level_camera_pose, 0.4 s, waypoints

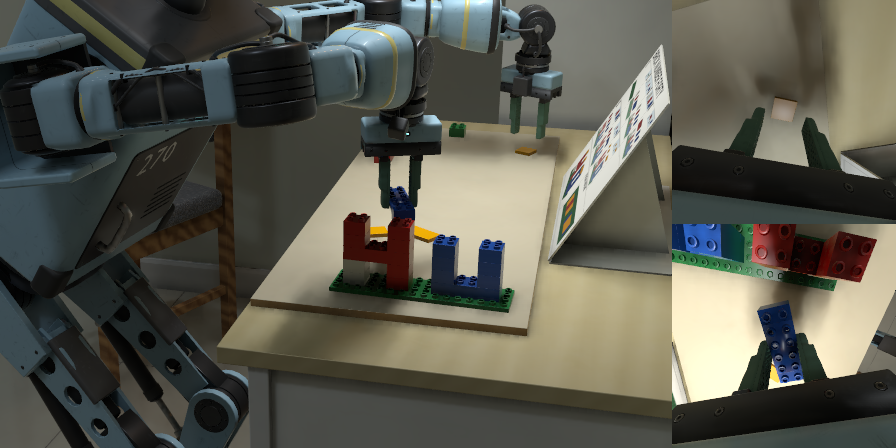R 95 540 1495, 0 100 0, -99 0 -12, 30. L 383 596 2055, 0 100 0, 78 0 -63, 46. Base. Camera 1436, 0 36 93, 100 0 0
R524635624500600500401500488030 L596649764500600500578500437046 B500500500

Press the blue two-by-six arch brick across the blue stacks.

R531629614500600500415500447000
